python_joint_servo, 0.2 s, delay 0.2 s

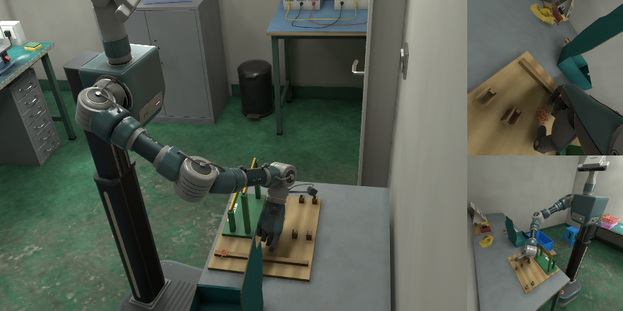R joints 64 8 -101 64 56 -101 139, 517 -53 797, -18 -3 -98, 20 -98 0, 27, tips 16 18 107, 16 76 108, 6 44 74, -10 40 66, -22 39 60. Torso joints 782. Base. Camera 956 -1072 1938, -38 72 -58, 91 40 -10
arm.servo_j([1.111, 0.141, -1.765, 1.111, 0.971, -1.764, 2.428])
arm.gripper.move(0.027)
arm.move_thumb(0.016, 0.018, 0.107)
arm.move_index(0.016, 0.076, 0.108)
arm.move_middle(0.006, 0.044, 0.074)
arm.move_ring(-0.010, 0.040, 0.066)
arm.move_little(-0.022, 0.039, 0.060)
torso.move(0.782)
base.move(0.000, 0.000, 0.000)

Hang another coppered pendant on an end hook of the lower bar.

arm.servo_j([1.094, 0.125, -1.769, 1.075, 0.961, -1.745, 2.419])
arm.gripper.move(0.019)
arm.move_thumb(0.017, 0.023, 0.107)
arm.move_index(0.017, 0.069, 0.108)
arm.move_little(-0.021, 0.039, 0.059)
